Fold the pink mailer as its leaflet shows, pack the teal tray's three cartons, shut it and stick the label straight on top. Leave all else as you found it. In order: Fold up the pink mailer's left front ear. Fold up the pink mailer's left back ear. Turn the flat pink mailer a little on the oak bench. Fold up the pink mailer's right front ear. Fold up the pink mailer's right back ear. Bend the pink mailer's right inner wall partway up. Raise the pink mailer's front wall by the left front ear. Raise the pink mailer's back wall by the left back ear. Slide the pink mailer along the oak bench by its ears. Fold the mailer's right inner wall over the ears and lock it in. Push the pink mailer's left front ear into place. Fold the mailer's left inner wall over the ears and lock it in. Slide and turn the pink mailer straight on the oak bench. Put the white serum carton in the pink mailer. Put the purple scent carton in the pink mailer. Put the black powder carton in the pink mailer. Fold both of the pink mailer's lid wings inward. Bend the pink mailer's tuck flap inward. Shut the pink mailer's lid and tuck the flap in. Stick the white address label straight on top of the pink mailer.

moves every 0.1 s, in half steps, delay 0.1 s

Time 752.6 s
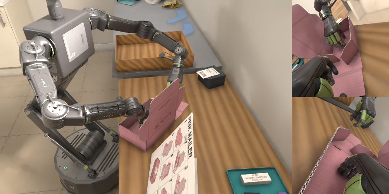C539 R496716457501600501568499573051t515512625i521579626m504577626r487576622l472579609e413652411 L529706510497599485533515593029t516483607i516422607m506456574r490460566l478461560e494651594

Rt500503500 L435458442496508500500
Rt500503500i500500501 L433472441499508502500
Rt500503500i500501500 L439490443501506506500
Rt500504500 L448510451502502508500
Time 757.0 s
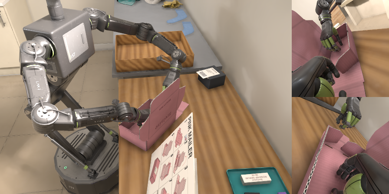C539 R496714453513599510579484559028t515525624i521569625m504567625r487565622l472567609e404654407 L522707502493598483538518591018t516477607i517432608m506456574r490460566l478461560e494653590

R498494499t500505500i500496500m500495500r500494500l500495500 L445490486496502502500t501496500i501505500
Rt500505500i500496500m500495500r500494500l500495500 L467494493t500496500i500505500
Rt500505500i500496500m500495500r500494500l500495500 L488498500499500502500t500496500i500505500
Rt500505500i500496500m500495500r500494500l500495500 Lt500496500i500505500
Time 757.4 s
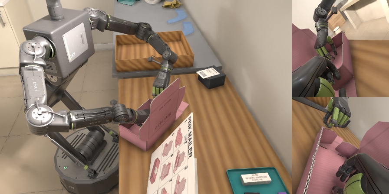C539 R496713452518598512581479555017t515530624i521564625m504560625r487558622l472561609e401654406 L510706499492598481539521590011t517473607i518438608m506456574r490460566l478461560e492654594

Rt500505500i500496500m500495500r500495500l500495500 Lt501496500i501505500
Rt500505500i500496500m500495500l500495500 Lt501496500i501505500
R499498502t500505500i500496500m500495500 Lt500496500i501505500
R499508502t500505500i500495500 Lt500496499i501505499
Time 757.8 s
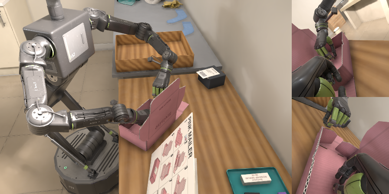C539 R496713452518598512581479555005t515536625i521559625m504554625r487551622l472555609e401654406 L510706499491598481539521590003t518468607i519444608m506456574r490460566l478461560e492655594

R499516502t500505500i500495500 L500500500t500496499
R499520502t500504500i500495500 L505510489t500496500i500502500
R499518502t500502500i500497500 L510518476t500496500
R497520501t501516494i500492497m500495498 L509514463t500496500
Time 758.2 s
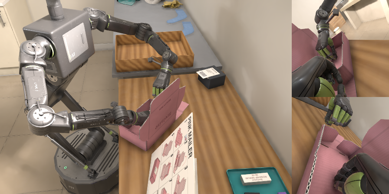C539 R497716452518598512581479555000t515542625i521554626m504551625r487551622l472553609e401655407 L511707498491598481539521590000t518464607i520449608m506456574r490460566l478461560e492655593

R496526502t503530484i499484492m500491495 L503506454t500495500
R498528503501500503500t505539476i498479489m501489494 L493502451t500499499e506498457
Rt505534478 L483500456t500498498i500503498m500500499r500500498l501500498e505496465
Rt505532480 L470498462t500498498m500500497r500500497l501500497e501498479
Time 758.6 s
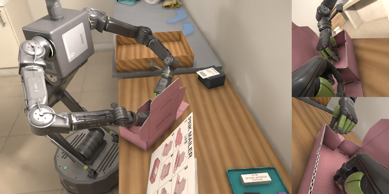C539 R497717453519597512581478554000t515550622i523553625m505548623r487551622l472553609e402656407 L511709489491598481539521590000t518461607i519449608m506456574r490460566l478461560e493657583

L462498471m500500497r500500497
Rt503532479 L459498483m500500497r500500497l500500498
L460500492m500500497l500499498
L475500498r500499498
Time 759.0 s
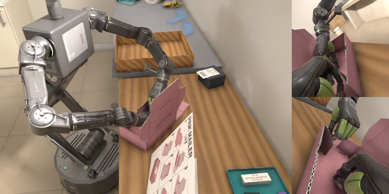C539 R497717452519597512581477554000t518550622i523554626m507548623r487551622l472553609e402656407 L504709482492598481539521590000t517461606i519450608m507456571r490460563l479461557e493657580

Ll500499499
Li500501499m500500499
Lt501494497i501505497
L502494501t501492495i501507495
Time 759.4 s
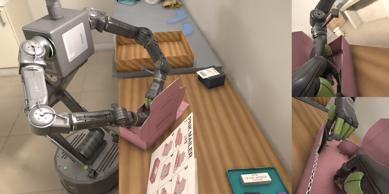C539 R497717452519597513581477554000t517550622i523554626m507548623r487551622l472553609e402656407 L501709482492598481539521590000t517461606i519450608m507456569r490459561l478460555e493657581

L508478498t500499500i500499498m500500501r500500501l500501501
L517458499500502500500t499512501i498485501m500500504r500500502l501501503
L525442506t498521501i496476501m499500506r500501505l500501504
L534440517503500499500t499521501i496476501r500501503l501501502
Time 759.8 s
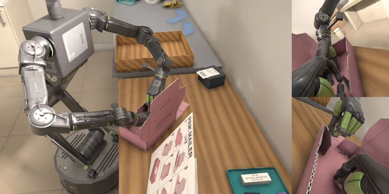C539 R497717452519597513581477554000t517550622i523554626m507548623r487551622l472553609e402656407 L503703481491598481540521589002t517466607i519441607m507456571r490459563l479461557e494655581

L557458533504498498500t499512500i497486500m500500502r500500502l500500502e511468509
L577484546506496499500t499505500e506476509
L587498553506496499500
L589502554505498496500t500501500
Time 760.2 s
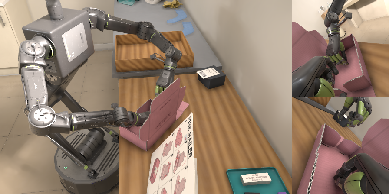C539 R497717452519597513581477554000t517550622i523554626m507548623r487551622l472553609e402656407 L517696489493598484538518591028t515483607i516422608m506456574r490460566l479461560e496649582

L584516558505498496500
L575534557
L560554552
L542570543
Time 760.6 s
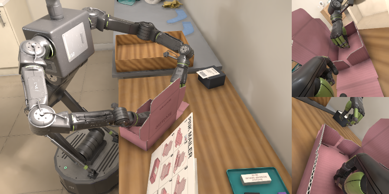C539 R497717452519597512581477554000t517550622i523554626m507548623r487551622l472553609e402656407 L535702501494599486537515592029t516483607i516422608m506456574r490459566l479461560e496649580

L522568526
L506554509
L500530500501498498500
hold
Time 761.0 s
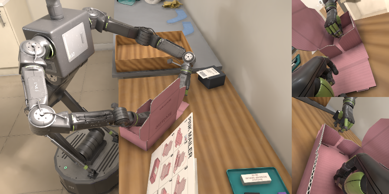C539 R497717452519597513581477554000t517550622i523554626m507548623r487551622l472553609e402656407 L539715506494599487537515592029t516483607i516422608m506456574r490459566l479461560e494654574

hold
hold
L500512500
L497524501
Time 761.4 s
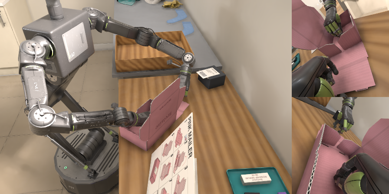C539 R497717452519597512581477554000t517550622i523554626m507548623r487551622l472553609e402656407 L539716506495599487537514592029t516483607i516422608m506456574r490459566l479461560e494655574

L496526500
L497520498501500498500
hold
L497506501
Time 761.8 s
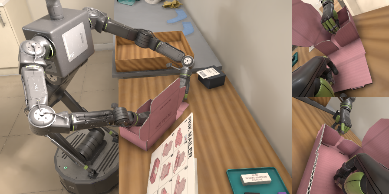C539 R497717452519597512581477554000t517550622i523554626m507548623r487551622l472553609e402656407 L538720506496599487537514592029t516483607i516422608m506456574r490459566l479461560e493657572

hold
hold
L492504490t501501500e503498499
L485500483498500503500
L487494487486500508500
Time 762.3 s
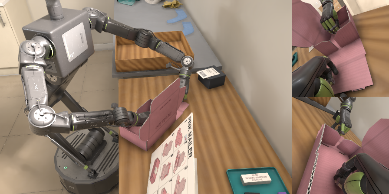C539 R497717452519597512581477554000t517550622i523554626m507548623r487551622l472553609e402656407 L537720504496599488537513592029t516484607i516422608m506456574r490459566l479461560e494656572

L493486496471500512500
L494480498463500514500
L495476497463500514500
L493472496463500514500t501498499
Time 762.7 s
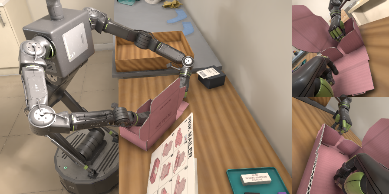C539 R497717452519597512581478554000t517550622i523554626m507548623r487551622l472553609e402656407 L536717503488594468535535587031t515485607i516422608m506456574r490459566l479461560e492659573

L491466492465502514500
L484456480476502511500t501497499
L478450472t502497499
L486470484503500499500
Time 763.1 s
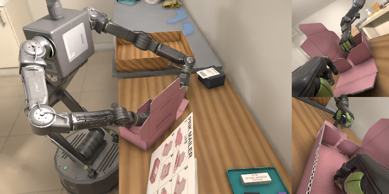C539 R497717452519597512581478554000t517549622i523554626m507548623r487551622l472553609e402656407 L535709502480584450531554578030t515485607i516422608m506456574r490459566l479461560e492661572

L502500501515500495500
L512522515521500492500
L512534515525500490500
L508540510528500489500
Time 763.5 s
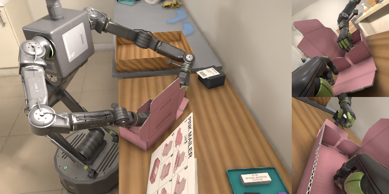C539 R497717452519597513581477554000t517550622i523554626m507548623r487551622l472553609e402656407 L536710503484591461534542584028t517482606i516422608m506456574r490459566l479461560e492659575

L502540501526500488500t500501500e504490490
L488530485520500491500
L477516473510500495500t499501501
L476496471491500504500
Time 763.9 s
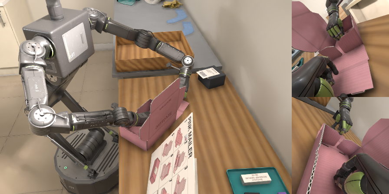C539 R497717452519597512581478554000t517549622i523554626m507548623r487551622l472553609e402656407 L536718503491597477536525590030t516484607i516422608m506456574r490459566l479461560e493658573

L478480472474500512500
L480466476467500515500t502497499
L482456479465502514500t502496498
L479446477471502512500
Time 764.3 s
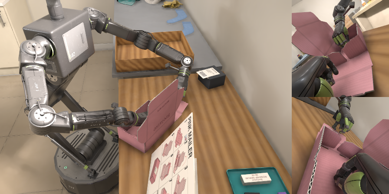C539 R497717452519597512581478554000t517549622i523554626m507547623r487551622l472553609e402656407 L533713500485591461533542584031t515486608i516422608m506456574r490459566l479461560e492660575

L474436470480500509500
L466434457t501497499e502494527
L460438451499500502500t501498499e507484523
L456444446506500499500
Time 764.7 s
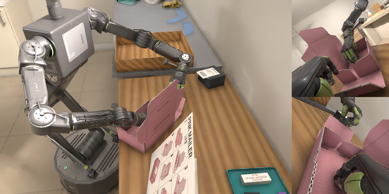C539 R497717452519597512581478554000t517550622i523555626m507548623r487551622l472553609e402656407 L528700492481585451532552579028t516482606i516422608m506456574r490459566l479461560e492661579

L454452442509500496500t501500500
L457466445510500495500
L463480453510500495500t500501500
L478490474507500497500t500501500
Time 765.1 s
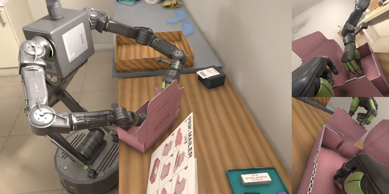C539 R497717452519597512581477554000t517550622i523555626m507548623r487551622l472553609e402657407 L519691481483589458533545583027t517482606i516422608m506456574r490459566l479461560e494657580

hold
Lt500502501
hold
L500500500
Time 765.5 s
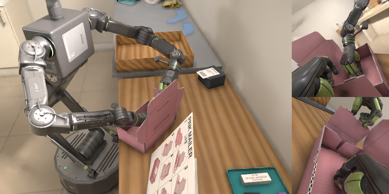C539 R497717452519597512581477554000t517550622i523555626m507548623r487551622l472553609e402657407 L517691479484590460534543584029t516483607i516422608m506456574r490459566l479461560e494655578

Lt500501500
hold
L494496491500502500500
L485492474500506500500
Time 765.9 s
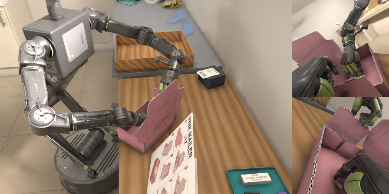C539 R497717452519597512581477554000t517550622i523555626m507548623r487551622l472553609e402657407 L517691478484590460534543584030t516485607i516422608m506456574r490459566l479461560e494655578

L486472470500508500500t500499500
L492442479500508500500t499499499e511466479
R487514499 L508430503501506498500
R478502491 L530444535504506498500t500499499
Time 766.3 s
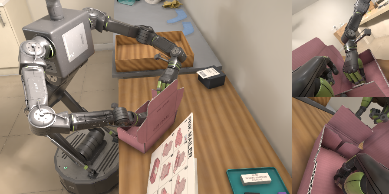C539 R497717452519597513581477554000t517550622i523555626m507548623r487551622l472553609e402657407 L515682473482590461539543582029t516484607i516422608m506456574r490459566l479461560e495652573

R472488485 L549468561507506497500
R475476484 L556490573508506495500
R481474488 L556512576508504495500t500501500
L555528575507502497500e502490504
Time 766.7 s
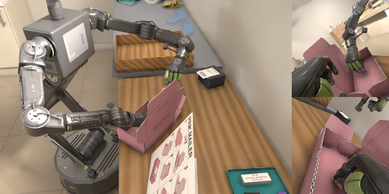C539 R492714449517598512581479554000t518550622i523555626m507548623r487551622l472553609e397654405 L526677486483592466543538582028t516483606i516422608m506456574r490459566l479461560e497646576

L547534565506500499500
L536530548504500498500
Rt503531479 L520522529
Rt502525484i497482491m497494497 L506508513
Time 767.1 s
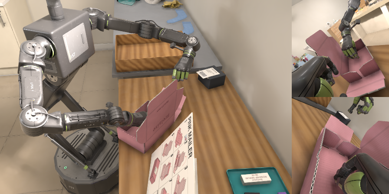C539 R492713449517598512581479555000t518550622i523555626m507548623r487551622l472553609e396654404 L536685499484594469544535583029t516483607i516422608m506456574r490459566l479461560e497645576

Rt500517490i498486494m497497499
Rt500508495i499491497m498499500
Rt500498499i499497499m499501501
Rt499493501i499500501m499503502
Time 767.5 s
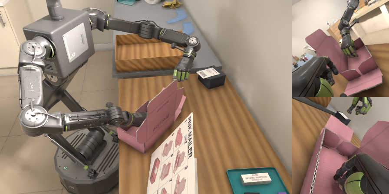C539 R492713449517598512581479555000t515550621i523555626m504548624r487551622l472553609e396654404 L536685500484594470544534583029t516483607i516422608m506456574r490459566l479461560e497645576

hold
hold
hold
Rt499499500m501500500 Lt500501501i500499502m500500501
Rt499500500i499499499 Lt501505508i500494510m499499512r500500503l500501501
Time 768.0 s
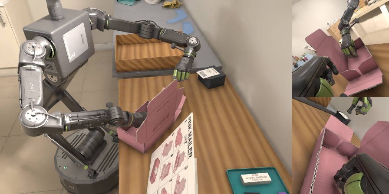C539 R492713449517598512581479555000t514544622i523555627m503550626r487551622l472553609e396654404 L536685500484594470544534583029t516483607i516422608m506456574r490459566l479461560e497645576

Ri499498499 Lt503513515i502483516m498486535r499499525l501503513
Lt499522515i504478513m498463546r496474551l499491537
Rm500499499 Lt498522508i505484506m499443535r496440549l494458546
Lt498514501m500459515r498440527l492438528
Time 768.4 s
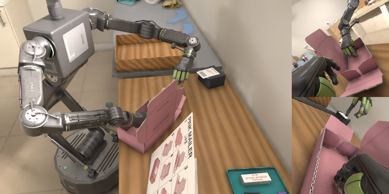C539 R492713449517598512581479555000t514544622i522554626m504550626r487551622l472553609e396654404 L536685500484594470544534583071t517502624i518400625m504433619r488448608l479460589e497645576

Lt499506499i502496499m500476501r501466505l495450505
Rt499501500 Lm500488499r501486498l499476494
Ri499498499 Lm500492500r500492499l500490496
Lr500494499
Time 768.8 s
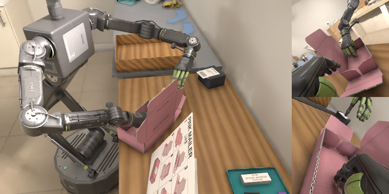C539 R492713449517598512581479555000t514544622i522554626m503550625r487551622l472553609e396654404 L536685500484594470544534583096t515512623i521396625m504395625r487397622l472401605e497645576

R500498504e507494500 L498498506l500496498 B500500499
R504498509t499501500 L499498513501498498500 B500500496
R509496515500496500500 L501498522501496498500 B500500492
R512498519500494500500 L502498527500496500500 B500500488
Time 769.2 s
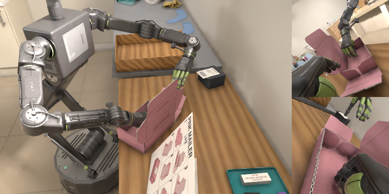C539 R492713449517598512581479554000t514545622i521554626m503550625r487551622l472553609e397653404 L536685500485594470544534583096t515512623i521396625m504393625r487393622l472396602e498645577

R517496522500494500500t499501500 L503498533500494500500 B500500485
R519498526498494499500 L504498538500492500500 B500500482
R519498531498492499500 L505498541500492500500 B500500480
R520498532500492500500i500497499 L506498544500492500500 B500500479
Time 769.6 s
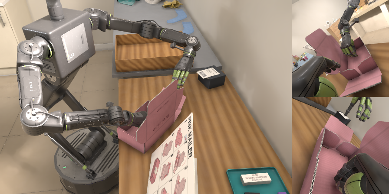C539 R492713449517598512581479555000t514545622i521554626m503551625r487551622l472553609e396654406 L536685500485594470544534583096t515512623i521396625m504393625r487393622l472395602e499646580

R523496531500492500500 L505498545500492500500 B500500479
R523498531500492500500 L505498545500492500500e495496542 B500500479
R520498532500492500500 L506498544500492500500 B500500479
R519498531500492500500 L505496541500492500500 B500500480
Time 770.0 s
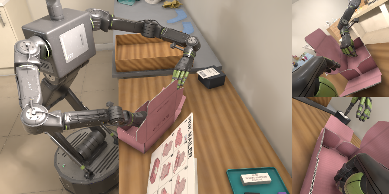C539 R492713449517598512581479554000t514545622i521554626m503551625r487551622l472553609e395656409 L536685500485594470544534583096t515512623i521396625m504393625r487393622l472395602e501647582

R518498528501492498500 L503498537500492500500 B500500482
R517496522501494498500 L503498533500494500500 B500500484
R512498519500494500500 L502498527500496500500 B500500487
R508498514 L501498522500496500500 B500500490
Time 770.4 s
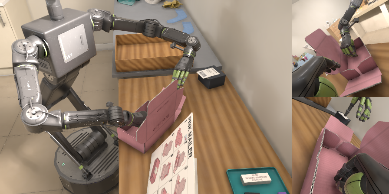C539 R492713449517598512581479554000t514545622i521554626m503551625r487551622l472553609e394657411 L536685500485594470544534583096t515512623i521396625m504393625r487393622l472395602e503647584

R505498510500498500500 L499498513 B500500493
L498496506
hold
hold
hold
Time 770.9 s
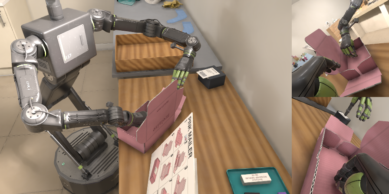C539 R492713449517598512581479554000t514545622i521554626m503551625r487551622l472553609e394657412 L536685500485594470544534583096t515512623i521396625m504393625r487393622l472395602e504647585

R494510498 L504508519500502500500t500491501i500509501m500510500r500510500l500507504
R492520497 L513520539497506501500t500489501i500512501m500512500r500512500l500509505
R492520497 L521530556496510502500t500486501m500512500r500512500l500509504
R497516501 L524534563496510502500t500488500i500505498m500512500r500512500l501510504
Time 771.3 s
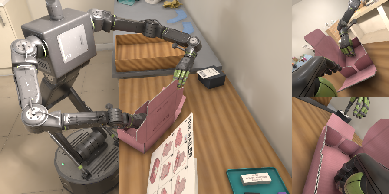C539 R491716449517598512581479554000t514545622i521554626m503551625r487551622l472553609e393659412 L538688506483594469546535581082t515502624i521407627m504403625r487403622l472403606e503647586

R497516501t500507498i499494498m501497499 L520530555496508502500t500488500i500506499m500512500r500512500l501508503
R497522501t502522490i499486494m501493497 L517522541499506502500t500489500i500510500m500512500r500512500l500510502
R496524500499498502500t505534480i498479489m501489494 L508512521500504500500t500496500i500510500m500505500r500505500l500506500
R493522500t505533480i498478489 Lt500497500i500504500m500504500r500504500
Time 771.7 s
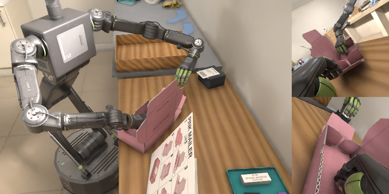C539 R492717449518598512581478554000t514548622i522553625m504549624r487551622l472553609e393660413 L543694517480593468550538578056t515488625i521416626m504418625r488418622l473415610e503650583

R491522499 L498498499t500501500m500501500l500502500
Ri497480489 Lt500493499i500503499m500503499r500501500l500502500
Lt500498500i500502500m500501500
Rt507528481 Lt500493500i500504500m500503500
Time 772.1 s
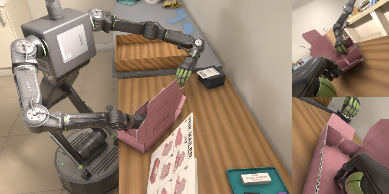C539 R492717449519597512581478555000t513553620i522553625m502548623r487551622l472553609e393660413 L543695517480593468550538578049t515485624i521421625m504421625r488420622l473418609e503650583

Rt507527482i497480490 Lt500502500i500499500m499500500
Rt506518487m502494497 Li500499500m500499500
Rt505512493i498487494m501498499
Rt503504498i499491495m501500500
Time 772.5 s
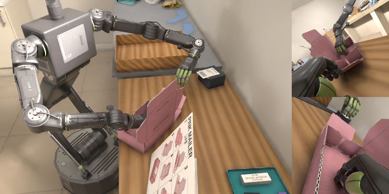C539 R492717449519597512581478554000t514561616i522551624m504544621r487551622l472553609e394660413 L543695517480593468550537578049t515485624i521421625m504421625r488420622l472418609e503650583

Rt501497502i498496497m500502501 L498498499
Rt499488506i497502500m500504502 L497502498
Rt498484508i499504501m499505503 L492520490
Ri500504502 L484538480
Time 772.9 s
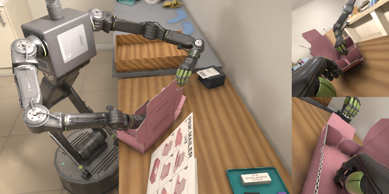C539 R492717449518598512581478555000t515561617i522550622m504545621r487551622l472553609e393660413 L543696517480593468551537578050t515486624i521421625m504420625r488420622l472418609e503650583

Rt498484506i501504502 L473532464
L465516450500500500500e497510498
Rt498484505i501503502 L466502441499500502500e500504488
Rt497485505i502503503 L471492437496500502500
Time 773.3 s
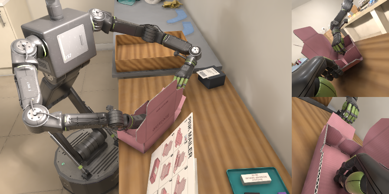C539 R492717449518598512581478555000t514560617i523550622m504545621r487551622l472553609e393660413 L537702509480593468550538578049t515486624i521421625m504422625r488420622l472418609e502653582

Ri502504503 L471490434492502505500m499498501
Rt496486505m499507504 L469490436491504506500m499497501
Rt496486505i502505503 L465490440487506509500m499497501
L461492442484506511500
